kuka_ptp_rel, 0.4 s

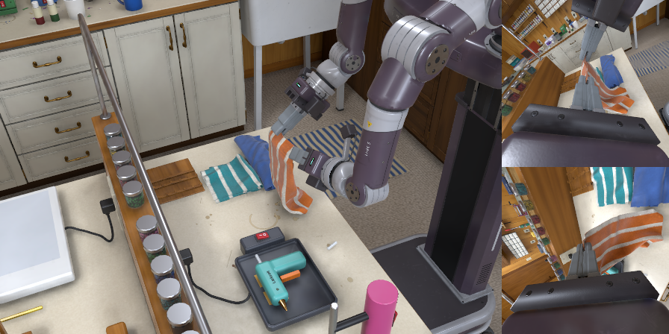R joints -31 23 81 65 37 -40 -99, 482 -33 1016, 75 1 -66, -66 -1 -75, 3. L joints 13 75 21 75 -94 -74 147, 481 67 1014, 20 -94 -27, -76 3 -65, 3. Torso joints 923. Base. Camera 888 925 1780, -25 -72 -64, -93 36 -4

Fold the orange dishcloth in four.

R: PTP_REL {A1 -2.47, A2 -6.57, A3 0.21, A4 7.13, A5 3.46, A6 0.54, A7 -0.69}
R: GRIP(0.0)
L: PTP_REL {A1 0.82, A2 -4.11, A3 1.98, A4 5.25, A5 -1.38, A6 -1.09, A7 -1.31}
L: GRIP(4.3)
